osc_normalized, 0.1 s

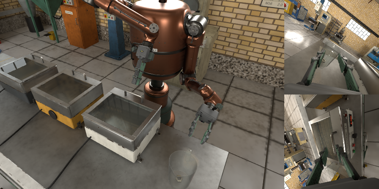R 446 94 1146, 64 4 -77, -76 -7 -64, 32. L 528 487 1019, 99 3 -11, 6 -95 31, 52. Camera 1167 569 1730, -67 -41 -62, -52 85 0

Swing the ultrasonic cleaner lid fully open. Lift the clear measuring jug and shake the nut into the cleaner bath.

[-0.003, 0.005, -0.019, 0.004, -0.003, -0.018, 0.53, -0.004, 0.000, -0.056, 0.089, -0.009, -0.012, 0.25]
